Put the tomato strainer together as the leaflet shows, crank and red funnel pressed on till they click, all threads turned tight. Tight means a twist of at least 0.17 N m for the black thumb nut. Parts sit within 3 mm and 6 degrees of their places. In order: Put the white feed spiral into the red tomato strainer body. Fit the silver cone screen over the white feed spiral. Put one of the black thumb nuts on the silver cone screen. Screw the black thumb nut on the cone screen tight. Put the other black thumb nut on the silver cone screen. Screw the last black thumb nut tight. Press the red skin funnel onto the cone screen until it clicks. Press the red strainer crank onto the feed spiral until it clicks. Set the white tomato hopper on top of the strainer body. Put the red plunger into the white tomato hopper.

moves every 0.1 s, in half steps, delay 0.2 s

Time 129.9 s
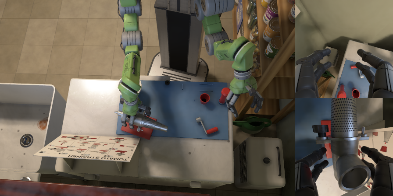C569 R450824346492597477467476409082t518451647i518549647m482549646r482451646e452792431 L567773336514577437402500479062t519539646i518461646m482461646r482539646e549787420

R498502501
hold
hold
Rt500505500i500496500m500495500r500505500
Rt500511500i500490500m500490500r500511500
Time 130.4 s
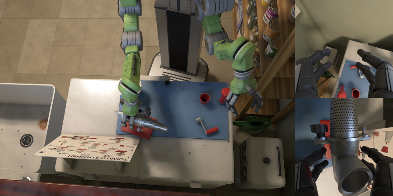C569 R449825345492597477467476409082t518451647i518549647m482549646r482451646e452793431 L567773336514577437402500479062t519539646i518461646m482461646r482539646e549787420

Rt500512500i500488500m500488500r500513500
Rt500509500i500488500m500488500r500512500
Ri500494500m500495500r500505500
Rt500505500i500501500m500501500r500505500
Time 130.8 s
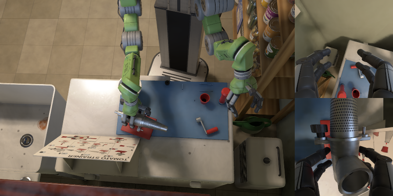C569 R449825345492597477467476409061t518462647i518539647m482539646r482462646e452793431 L567773336514577437402500479062t519539646i518461646m482461646r482539646e549787420

Rt500503500i500496500m500496500
Rt500513497i500480496m500480496r500519496
Rt500524492i500462488m500462488r500534488
Rt500529489i500455482m500455482r500541483
Rt500525491i500461485m500461485r500536486
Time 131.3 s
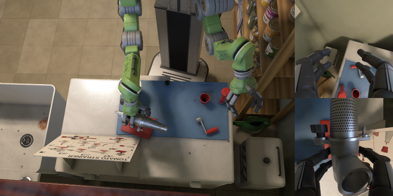C569 R449825345492597477467476409053t518468647i518537647m482537647r482467646e452793431 L567773336514577437402500479062t519539646i518461646m482461646r482539646e549787420

Rt500521493i500466489m500466489r500532489
Rt500518495i500470491m500469491r500528491
Rt500517495i500472492m500472492r500526492
Rt500516496i500473493m500473493r500525493
Rt500515496i500474493m500474493r500524493
hold
Ri500475493r500523493
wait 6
R501496504
R501492504
R501486504
R501478504i500473493r500524493
